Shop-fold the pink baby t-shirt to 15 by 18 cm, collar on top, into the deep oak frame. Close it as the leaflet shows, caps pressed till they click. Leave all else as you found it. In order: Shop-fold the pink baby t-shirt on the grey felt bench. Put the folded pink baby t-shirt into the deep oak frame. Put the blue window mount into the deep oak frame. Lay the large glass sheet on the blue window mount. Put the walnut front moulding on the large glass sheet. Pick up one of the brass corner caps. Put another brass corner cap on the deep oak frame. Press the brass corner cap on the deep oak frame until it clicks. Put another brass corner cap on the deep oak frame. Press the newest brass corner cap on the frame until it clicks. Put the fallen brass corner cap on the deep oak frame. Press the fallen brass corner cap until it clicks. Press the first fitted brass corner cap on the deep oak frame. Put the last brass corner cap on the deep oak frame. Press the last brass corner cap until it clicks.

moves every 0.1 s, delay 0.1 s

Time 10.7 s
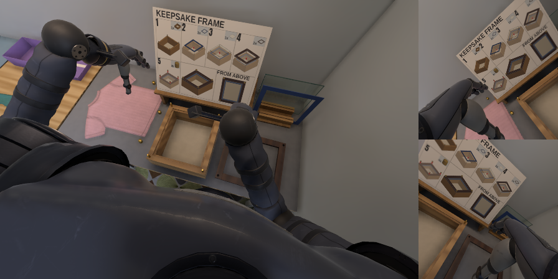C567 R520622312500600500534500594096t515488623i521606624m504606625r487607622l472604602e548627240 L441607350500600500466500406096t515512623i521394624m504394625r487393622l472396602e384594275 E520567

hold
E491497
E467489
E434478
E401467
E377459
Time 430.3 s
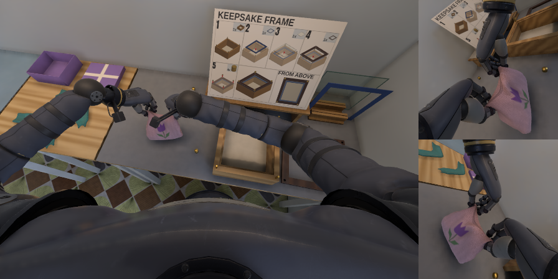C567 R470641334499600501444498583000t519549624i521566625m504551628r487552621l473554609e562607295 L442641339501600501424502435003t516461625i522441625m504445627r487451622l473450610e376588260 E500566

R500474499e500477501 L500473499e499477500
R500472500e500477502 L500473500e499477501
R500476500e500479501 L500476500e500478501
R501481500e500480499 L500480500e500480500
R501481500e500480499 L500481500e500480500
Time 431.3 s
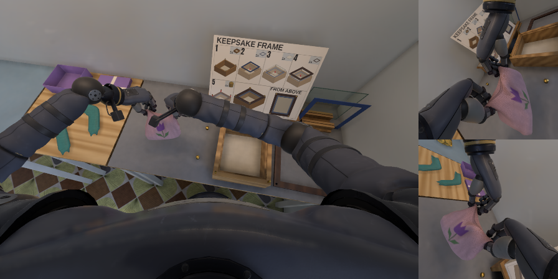C566 R470639334499600501444498583000t519549624i521566625m504551628r487552621l473554609e562607296 L442639339501600501424502435003t516461625i522441625m504445627r487451622l473450610e376588260 E500566

R500481500e500480500 L500481500e500480500
R500481500e500480500 L500481499e500480500
R501483500e501481499 L500483499e501481500
R501489499e501484498 L500489500e502485500
R501496499 L501496500
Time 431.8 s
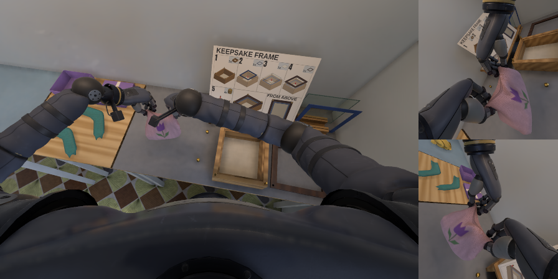C566 R469640335499600501444498583000t519549624i521566625m504551628r487552621l473554609e562607296 L442640339501600501424502435003t516461625i522441625m504445627r487451622l473450610e376588260 E500566

R500499500
hold
hold
hold
hold
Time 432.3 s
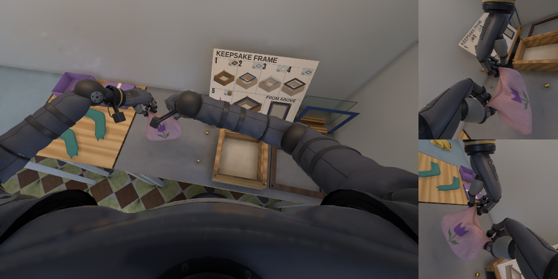C567 R470641334499600501444499583000t519549624i521566625m504551628r487552621l473554609e562607295 L442641339501600501424502435003t516461625i522441625m504445627r487451622l473450610e376588260 E500566

hold
R505500498 L505499498
R511500497 L510500497
R518500495 L517500495
R523500493 L523499493
R527500492 L527499492
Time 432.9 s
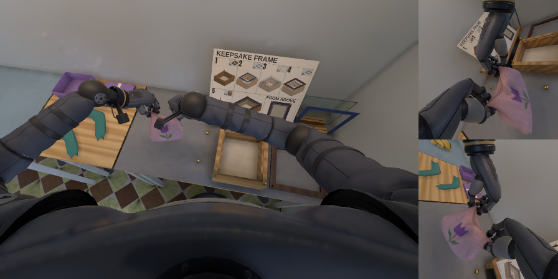C567 R474641333499600501444498583000t519549624i521566625m504551628r487552621l473554609e566608294 L446641338502600501424502435003t516461625i522441625m504445627r487451622l473450610e377590260 E500566

R529500491 L530500491
R530500491 L530501491
R530501491 L530500491
R530501491 L530500491
R529500491e530494490 L530500491
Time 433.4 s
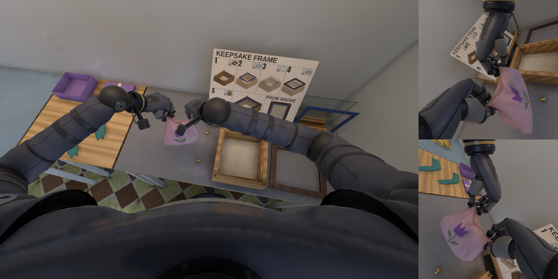C566 R489641329499600501444498583000t519549624i521566625m504551628r487552621l473554609e581608289 L461641333501600501424502435003t516461625i522441625m504445627r487451622l473450610e383597264 E500566

R529500491e530493490 L530500491
R530501491e530493487 L530500491
R530501491500500500500e529493485 L529501491
R530500492e529491485 L530501490500501500500
R529502491e529490484 L530501490
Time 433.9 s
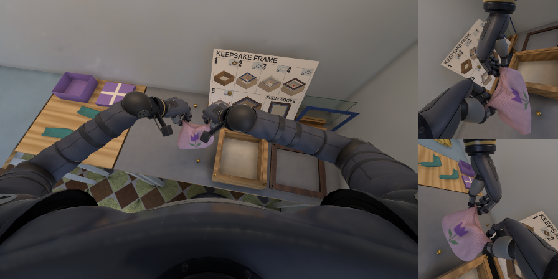C567 R505642324499600502444498583000t519549624i521566625m504551628r487552621l473554609e597605282 L477642328501600501424502435003t516461625i522441625m504445627r487451622l473450610e393605267 E500566

R529503491 L529502491
R529504491 L529503491
R530504491 L529504490
R530504491 L529504490
R529504490 L529504490
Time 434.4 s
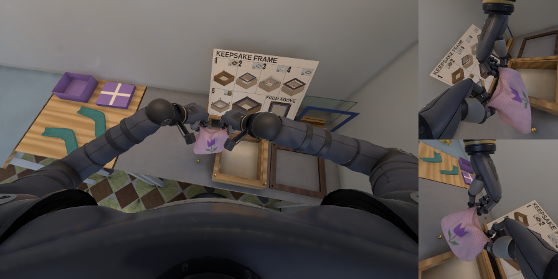C567 R521643319499600502444498583000t519549624i521566625m504551628r487552621l473554609e612599272 L493643323501600501423502436003t516461625i522441625m504445627r487451622l473450610e405612270 E500566

R529504490 L529504491
R529504491 L529504491
R529504491 L529504490
R530504491 L529504490
R529504490 L529504490
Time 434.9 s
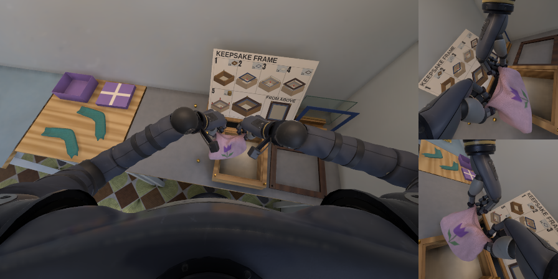C566 R536646314499600502444498583000t519549624i521566625m504551628r487552621l473554609e625589261 L509646318501600501423502436003t516461625i522441625m504445627r487451622l473450610e418618272 E500566

R528506490 L528505490
R526511490 L526510490
R524516490 L523515490
R516521492 L516521492
R508526495 L508526495
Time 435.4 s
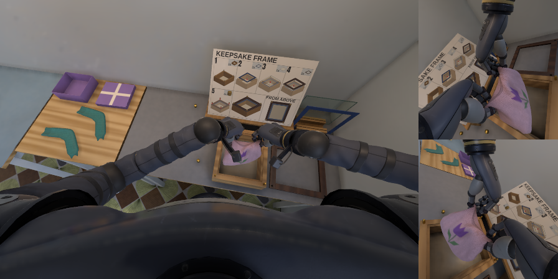C566 R551651309499600502444498583000t519549624i521566625m504551628r487552621l473554609e633577251 L523650313501600501423502436003t516461625i522441625m504445627r487451622l473450610e431622271 E500566

R502529498 L502529497
R500529500e494514502 L500529499
R500525500 L499526499
R500520500 L499520499
R500514499 L500514499
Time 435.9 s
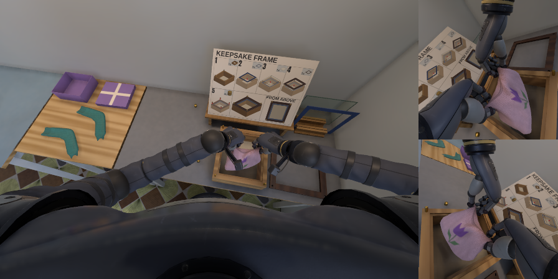C567 R553665307499600501444498583000t519549624i521566625m504551628r487552621l473554609e631582250 L526665311501600501423502436003t516461625i522441625m504445627r487451622l473450610e432624266 E500566

R500509499 L499509500
R500504500 L499504500
hold
L500500500
hold
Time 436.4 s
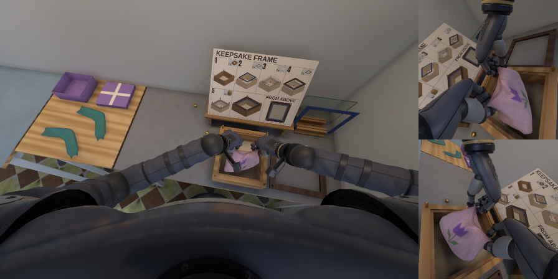C566 R553669307499600501444498583000t519549624i521566625m504551628r487552621l473554609e630585250 L526669311501600501423502436003t516461625i522441625m504445627r487451622l473450610e432625265 E500566

hold
hold
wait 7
R500499498500502500500 L500499500500501500500
R499498496500504500500 L500498500500504500500
R499498493500506500500 L500497500500506500500
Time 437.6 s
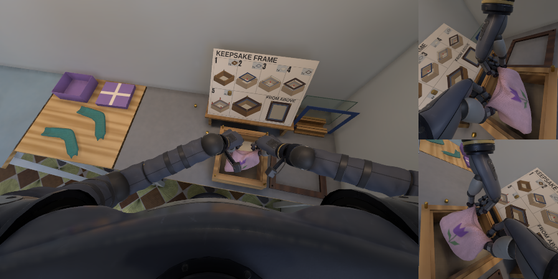C567 R553669307499600502446498584000t519549624i521566625m504551628r487552621l473554609e630585250 L526669311501600501422502437003t516461625i522441625m504445627r487451622l473450610e432625265 E500566

R499497491500508500500 L501497500500508500500e495493513
R499496490500509500500 L501496499500510500500
R498497490500510500500 L501497499500510500500
R498500490500511500500 L502499500500510500500
R499503490500511499500 L503502500499511500500
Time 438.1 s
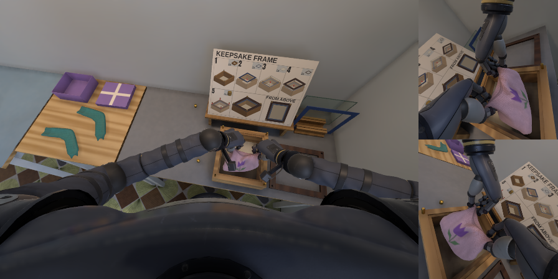C566 R552668302499600502460498592000t519549624i521566625m504551628r487552621l473554609e629587245 L526668311501600501413502451003t517461625i522441625m504445627r487451622l473450610e429622271 E500566

R499504490500511499500 L503504500499511500500
R498505491500510500500 L502505501500510500500
R499508494500507500500 L501508500500507500500
R499512497 L500512500
R500511499 L500511499
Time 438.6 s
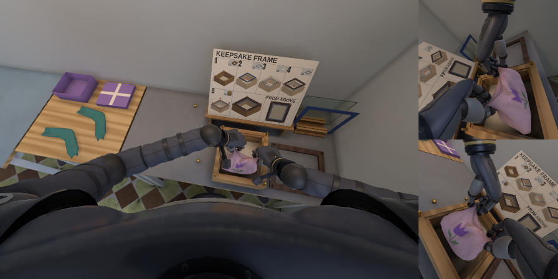C566 R552671298500600502476498597000t519549624i522566625m504551628r487552621l473554609e626593240 L528671311501600500406501466002t517461625i522441625m504446627r487451622l473450610e429619277 E500566

R500508500 L500508500
R500504500 L500504500
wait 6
L500500500
R500501500
R501503501500499500500 L500502501500499500500
